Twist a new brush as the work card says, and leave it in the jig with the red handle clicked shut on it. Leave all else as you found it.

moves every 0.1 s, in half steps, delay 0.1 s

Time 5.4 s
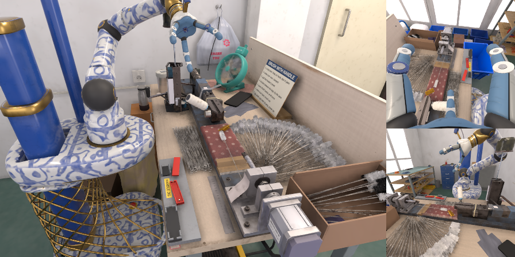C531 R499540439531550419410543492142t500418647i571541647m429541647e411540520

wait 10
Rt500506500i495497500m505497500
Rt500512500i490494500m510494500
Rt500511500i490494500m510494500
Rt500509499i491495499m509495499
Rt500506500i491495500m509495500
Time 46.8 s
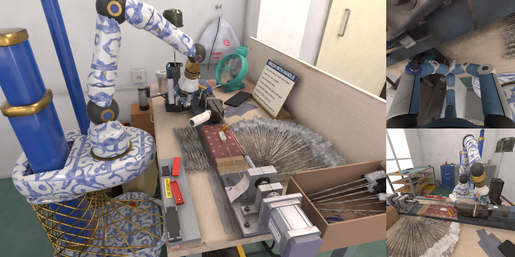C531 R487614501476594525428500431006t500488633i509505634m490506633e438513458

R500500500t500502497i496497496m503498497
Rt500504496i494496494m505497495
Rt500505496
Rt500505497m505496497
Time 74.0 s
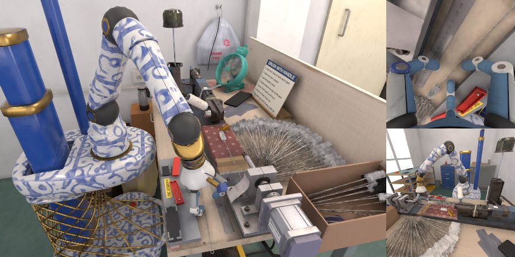C531 R506630372518598504404519480045t500469633i526515633m474515633e453521421

R468464513496494509500
R444472523494492518500
R426478530495488522500
R418486528495488522500
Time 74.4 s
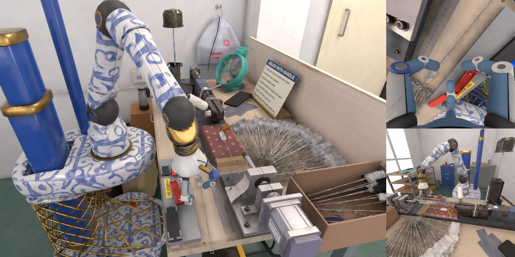C531 R496622375510600502404510475045t500469632i526515633m474515633e447518426

R431504515496492517500
R454520503
R477518498
hold
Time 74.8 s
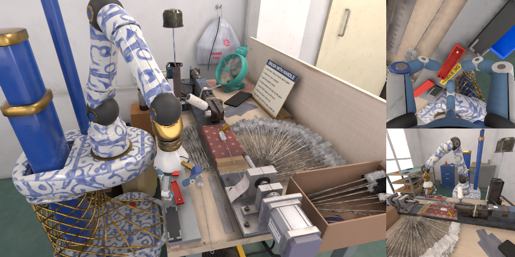C531 R483624378501600500405501470045t500469632i526515633m474515633e441515430

hold
hold
hold
R499510503
R499520506499500503500
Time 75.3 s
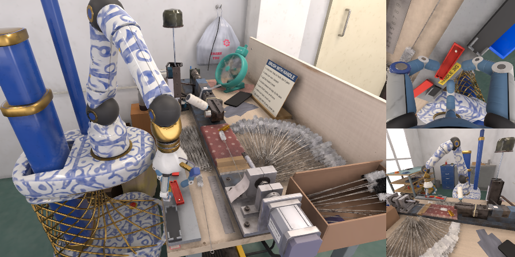C531 R483624378501600500405501470045t500469632i526515633m474515633e441515430

R500520504
R501518502
hold
R500502500
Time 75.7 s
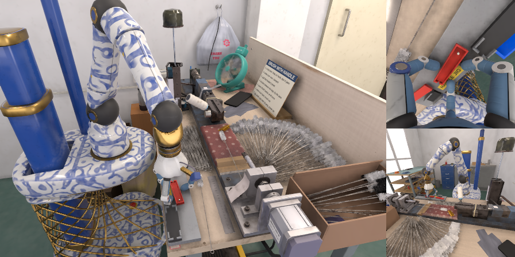C531 R483629378499600500405499470045t500469632i526515632m474515632e444516429

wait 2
Rt500504500i495497500m504497500
Rt500510500i491495500m509494500
Ri490494500m510494500
Rt500501500i499499500m502499500
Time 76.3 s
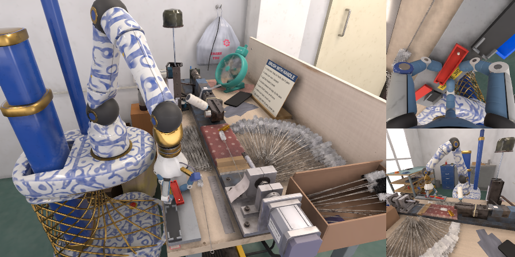C531 R483629378499600500405499470033t500475632i521512633m478512632e444516429

Rt500500499i499499498m501499498
Rt500503497i497498496m503498496
Ri495497496m505497496
hold
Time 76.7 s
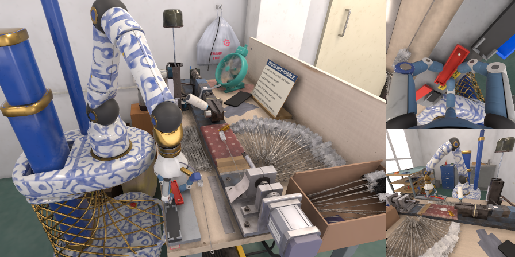C531 R483629378499600500405499470029t500476631i519511631m481511631e444516429

Rt500505498i495496498m505497498
Rt500505499m503497499
Rm503496499
Rt500506499
